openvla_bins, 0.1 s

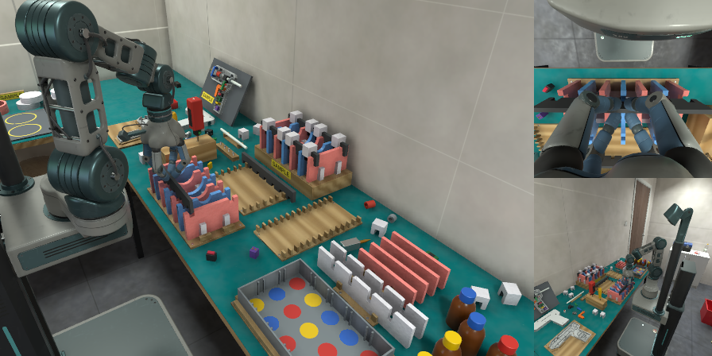R -268 -15 1076, -1 85 53, 20 -51 83, 15, tips 0 -17 155, 16 0 156, 0 17 156, -17 0 155. Base. Camera 699, 1 -85 -53

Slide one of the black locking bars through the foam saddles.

128 133 132 128 128 128 1 128 128 128 128 128 128 128 128 128 128 128 128 128 128 128
